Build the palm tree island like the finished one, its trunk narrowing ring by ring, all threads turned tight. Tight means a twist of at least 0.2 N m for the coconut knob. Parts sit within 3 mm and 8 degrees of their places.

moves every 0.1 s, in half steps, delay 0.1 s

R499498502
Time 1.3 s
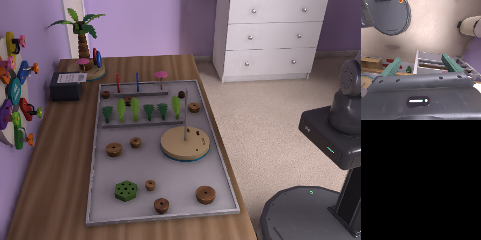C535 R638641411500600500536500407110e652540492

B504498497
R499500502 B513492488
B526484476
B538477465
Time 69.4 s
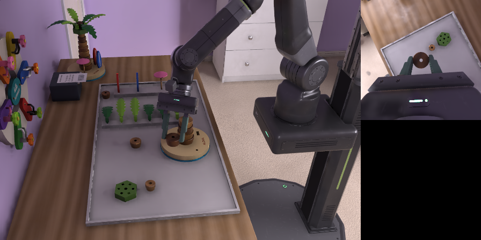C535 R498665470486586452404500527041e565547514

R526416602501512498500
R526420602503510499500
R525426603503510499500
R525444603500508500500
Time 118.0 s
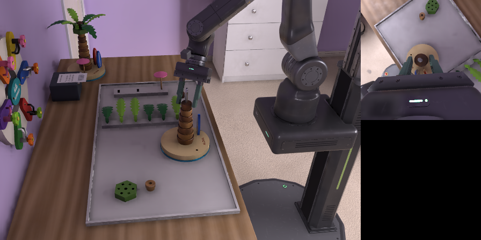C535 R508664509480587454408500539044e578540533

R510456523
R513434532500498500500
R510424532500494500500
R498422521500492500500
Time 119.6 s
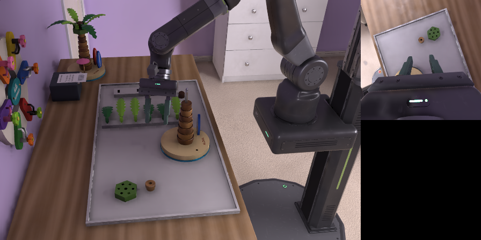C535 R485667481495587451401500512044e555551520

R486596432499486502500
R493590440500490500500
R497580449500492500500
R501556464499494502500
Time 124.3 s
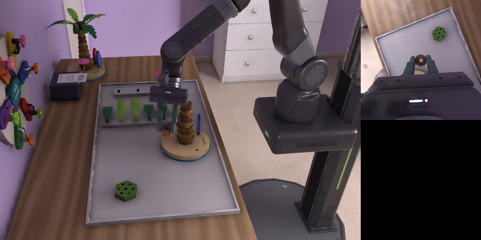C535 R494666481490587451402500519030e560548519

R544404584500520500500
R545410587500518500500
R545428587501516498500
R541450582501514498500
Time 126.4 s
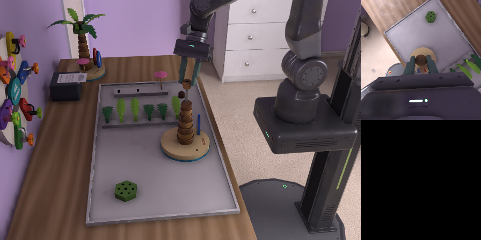C535 R508645509481587454408501539030e593537535

R502510501
R502512501
R500512500
R500512500
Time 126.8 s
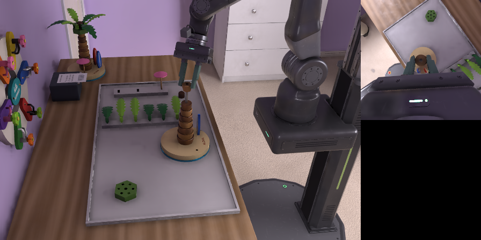C535 R508648509481587454408501539030e591537535

R500510500
R503506499
R503502499
hold
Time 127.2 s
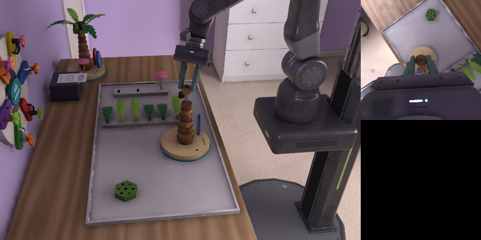C535 R508650509481587454408501539030e589537535

hold
R500522500
R500542500
R500544500
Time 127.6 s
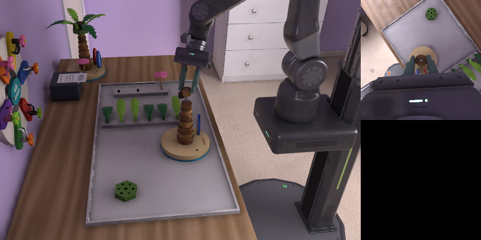C535 R508653509481587454408501539030e588537534

R502532501501500503511
R502518501
R502506501500500500500
hold
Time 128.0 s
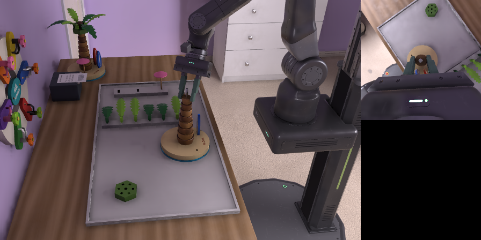C535 R508659509480587454408500539036e583539533

hold
hold
R505476512
R511454522500500500537
R515442515
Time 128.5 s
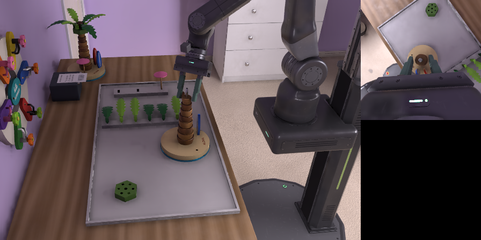C535 R508658510481587454408500539041e584538534

R512446495500496500500
R497466462500492500500
R482492434500490500500
R460518412500488500500
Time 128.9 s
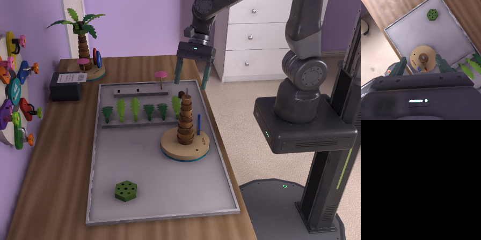C535 R510647509482587454407500537078e593537535

R445536402500486500500
R433550404500484500500
R426558412497484501500
R422564421497482501500
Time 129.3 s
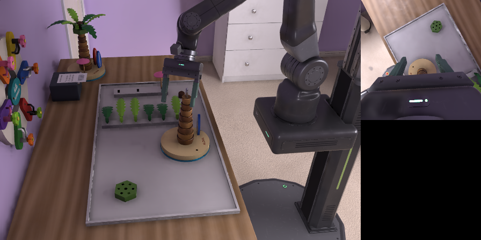C535 R499654489487587453404500527078e576541527

R418568428499482502500
R417574434499482502500
R419578440499482502500
R422584441499484502500
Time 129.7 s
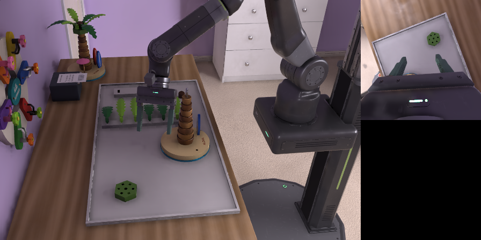C535 R482668473493587451401500514078e553553515

R428588444497486501500
R443590450497486501500
R458584455499488502500
R479562467
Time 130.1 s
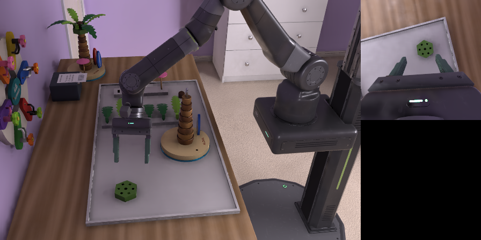C535 R467687461499587450400501503078e534571505

R492538480499496502500
R499516493
hold
hold
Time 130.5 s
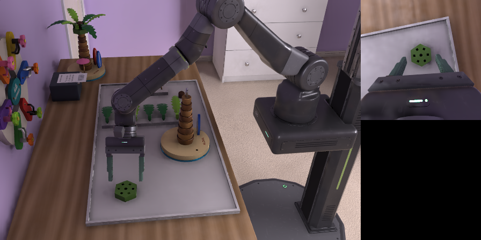C535 R464697456501587450400500499078e528580501

R501498503
hold
hold
R501498503
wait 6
R502514492
R503532481
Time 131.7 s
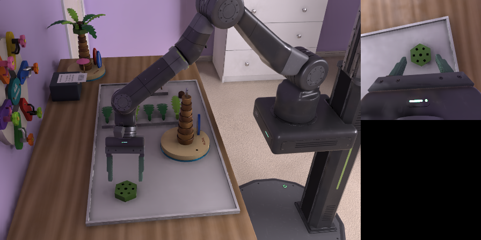C535 R463697456500587450400500499078e528580501

R504536479
R501526485
R502514492
hold
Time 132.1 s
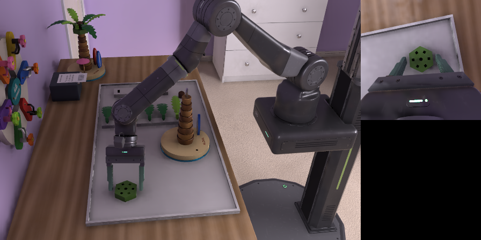C535 R464703452500587450400500499078e526584498

hold
R501498503500500500460
R501498503500500500460
R502498501500500500460
R502498501
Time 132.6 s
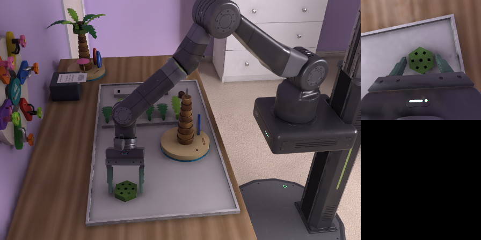C535 R464704452500587450400500499078e526585497

R502498501500500500460
R502498501500500500490
R502498501500500500490
R502498501500500500490
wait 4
R504474505500502500500
R508448511
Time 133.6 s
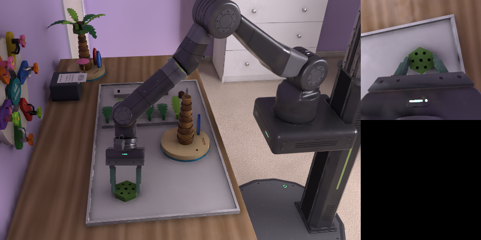C535 R464704451501587450400500499061e526585497

R521422529500506500500
R536410548500510500500
R546402563500512500500
R552404568500514500500
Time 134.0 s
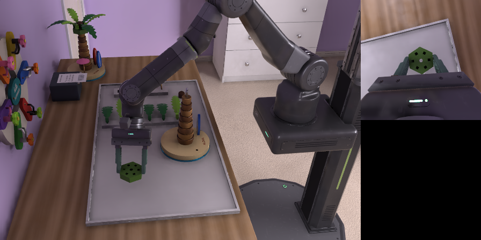C535 R469687458497587450400500505061e534573503

R556408574500516500500
R560410576500516500500
R559412578501516498500
R560414579501516498500
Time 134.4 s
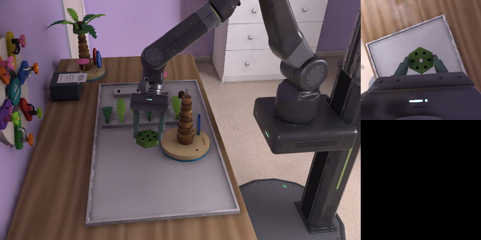C535 R481668474491586450401499516061e551555514

R561418582501516498500
R563420583500516500500
R566426586500516500500
R567432587500516500500
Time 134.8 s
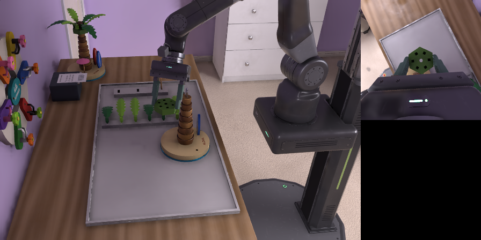C535 R494651491485586452404500528061e572542526

R565450583501514498500
R560472574501510498500
R539500550501506498500
R518518525
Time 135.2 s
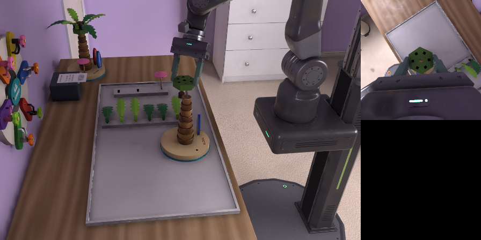C535 R507642507481586453407500537061e592537535

R504518509501502498500
hold
hold
hold
hold
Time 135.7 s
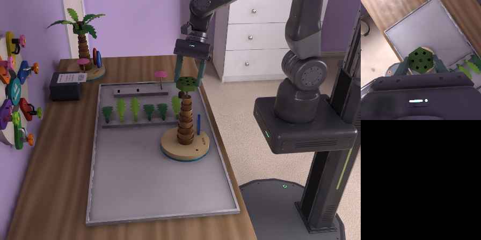C535 R508645509482587454407501538061e593537535

hold
R501500498
hold
R501500498
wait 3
R500504500
R500508500
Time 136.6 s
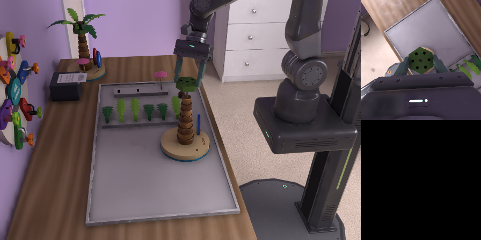C535 R508645509482587454407501538061e593537535

R502512501
R502512501
R502510501
R500510500
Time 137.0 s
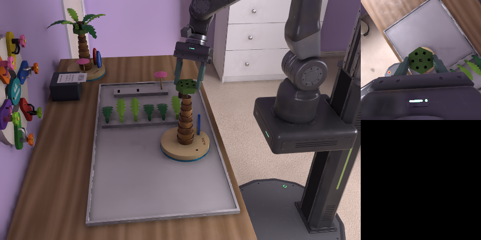C535 R508647509481587454407501538061e591537535

R500510500
R502510501
R502510501
hold
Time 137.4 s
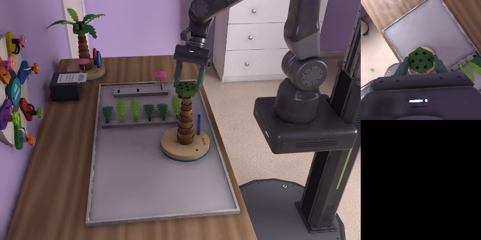C535 R508650509482587454408501538061e589537535

hold
hold
R500512500
R500522500499500502511
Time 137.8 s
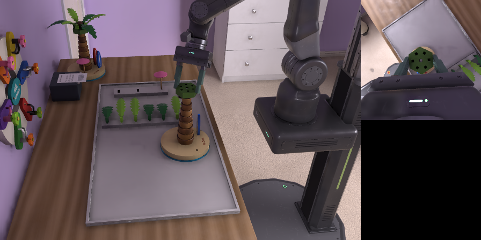C535 R508651509481587454407500538061e589537535

R500520500
hold
hold
hold
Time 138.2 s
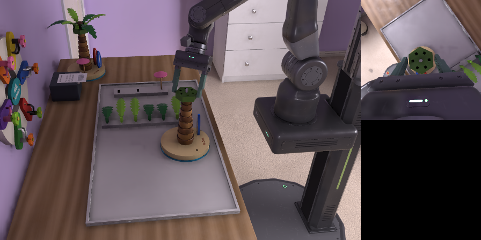C535 R508654509481586453407500538072e586538534

hold
R507476513
R511456526501498498469
R514460543503494499500
R510482555505486498500
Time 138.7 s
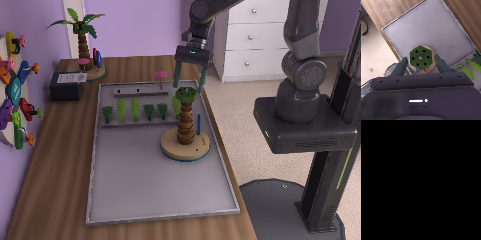C535 R509649512481587454407500538072e590537535

R504512579511476497500
R501536602516464495500
R500554617520454497500
R497564623523448499500
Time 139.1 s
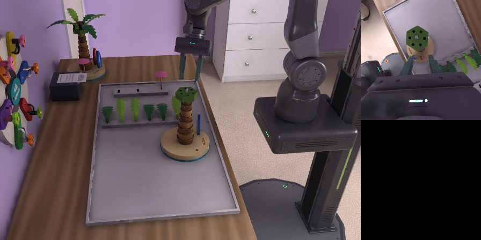C535 R510651528491590457402500521041e586538538

R497572623527446500500
R495576622528444503500
R493576621527442505500
R492578620526442507500
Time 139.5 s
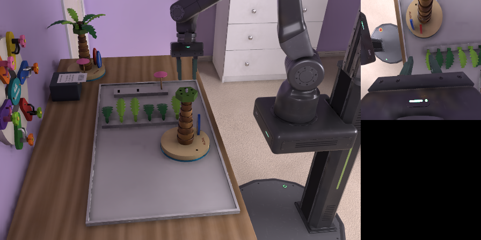C535 R510665554504596473402499482041e568543544

R492582615524444510500
R490584610522446514500
R490584601520452513500
R490578588517462511500
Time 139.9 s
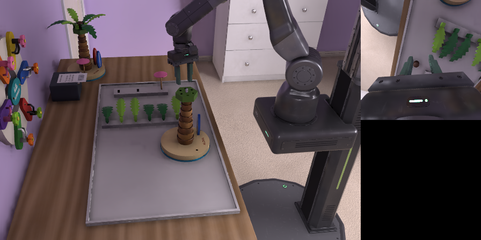C535 R508682578505599491417499445041e553551553

R493560557511474508500
R496540529506484505500
R499518511
hold
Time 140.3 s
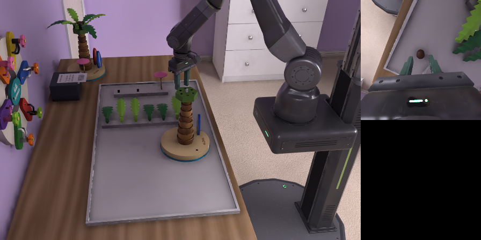C535 R506696592501600499430500428041e544559561

R501498498501500503500
hold
hold
hold
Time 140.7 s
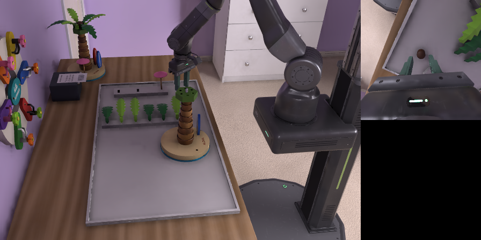C535 R506696592500600500431500428041e544559561

hold
hold
R502498496
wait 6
R503520499
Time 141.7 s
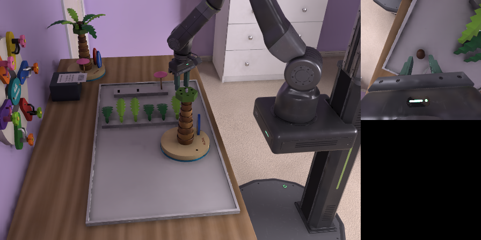C535 R506696592500600500431500428041e544559561

R502538501
R502542501
R501530498
R502516496
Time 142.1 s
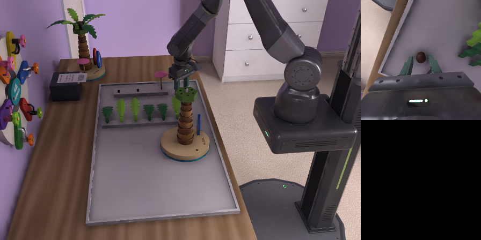C535 R506703592500600500431500428041e540563562

R501504498
hold
R503498499500500500460
R503500499
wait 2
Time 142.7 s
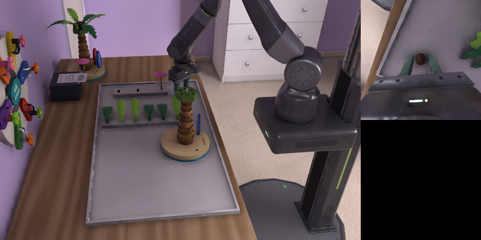C535 R506705592500600500431500428041e538564563

hold
hold
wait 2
R503478495500494500500
R502458488500484500500
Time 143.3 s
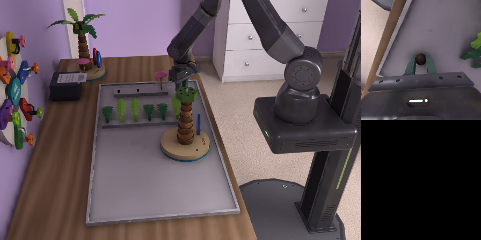C535 R506705592500600500431500428025e538564563

R503444468500464500500
R504442450500442500500
R504442441500428500500
R505444439500422500500
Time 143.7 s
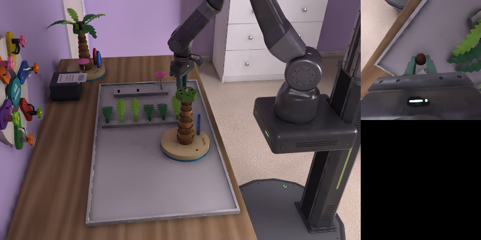C535 R506695586500600500451500413025e545557557

R504446441500420500500
R505448444500420500500
R505452446500420500500
R504456448500420500500
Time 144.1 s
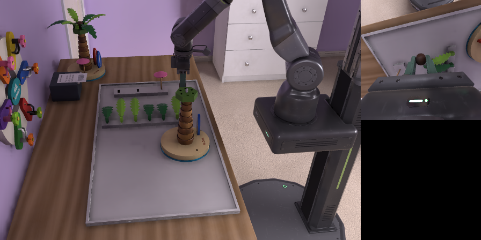C535 R506683574500600500507500400025e555550548

R502458449500418500500
R502458449498418499500
R504458450498420499500
R504458450500420500500
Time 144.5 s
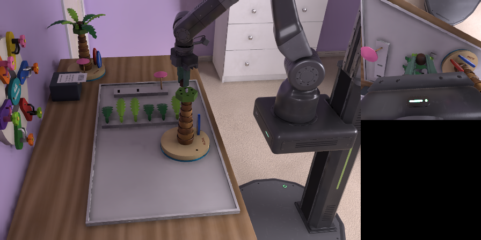C535 R507674563500600500563500422025e563545542

R504460450500420500500
R504460450500420500500
R503460452500420500500
R503460452500418500500
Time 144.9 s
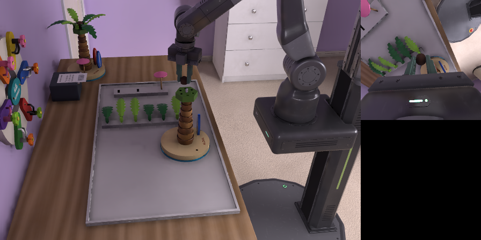C535 R507666552500600500595500470025e571542537

R504462450498418499500
R504462448498420499500
R503462447500420500500
R504462445500420500500
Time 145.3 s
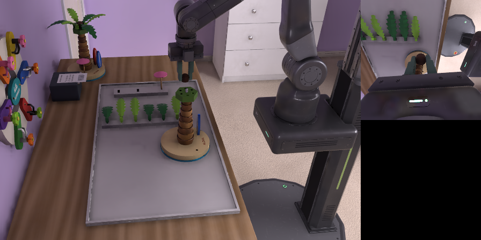C535 R508658541500600500596500529025e578540534

R503460443500420500500
R504460441498418499500
R504462437498418499500
R503464434500420500500
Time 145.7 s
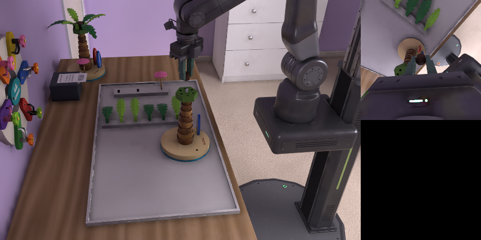C535 R508649529500600501562499578025e584538532

R504470428500422500500
R503480425498426499500
R504502445498442499500
R501518469497462501500
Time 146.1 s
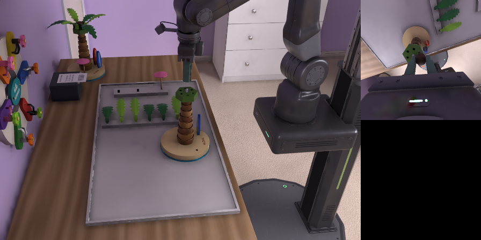C535 R509643514500600501510499600025e587538529

R501518489499482502500
hold
R502500501500500500500
hold
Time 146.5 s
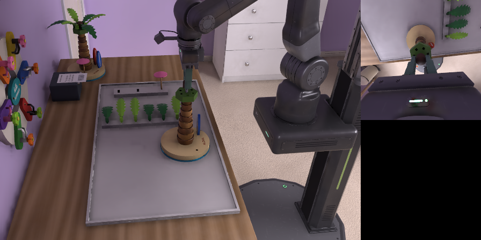C535 R509646510499600501492499600025e585538527

hold
hold
R501500503
R501504503
R502508501
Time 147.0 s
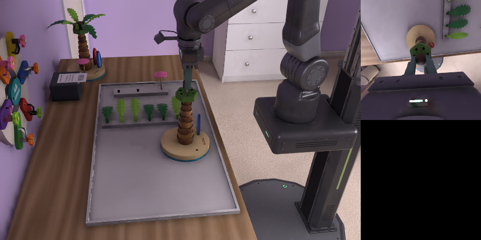C535 R509646510500600500492500600025e585538527

R500510500
R500508500
R502508501
R502508501
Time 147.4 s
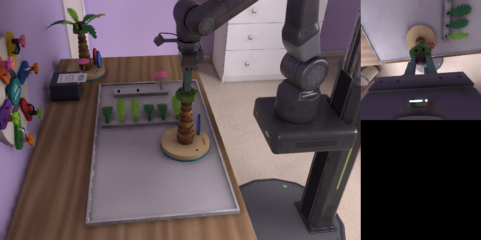C535 R508648510500600500492500600025e584539527

R502506501
hold
hold
R502502501500546500500
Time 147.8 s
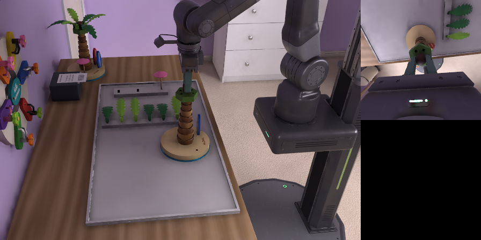C535 R509649510500600500492500600025e584539527

R502502501500594500500
R502502501500614500500
R502502501500614500500
R502502501500616500500
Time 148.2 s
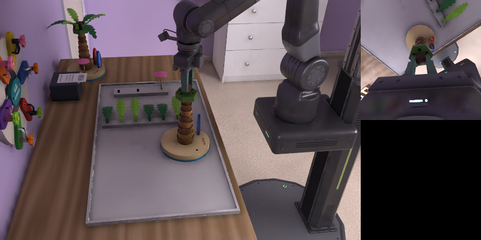C535 R509649510500600500553500585025e583539527

R503502499499616502500
R503502499499616502500
R503502499499616502500
R502502501498616499500
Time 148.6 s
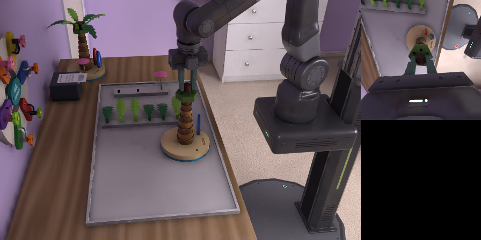C535 R508649510500600501598500518025e583539527

R502502501498616499500
R502502501500616500500
R503502499500616500500
R503502499500616500500
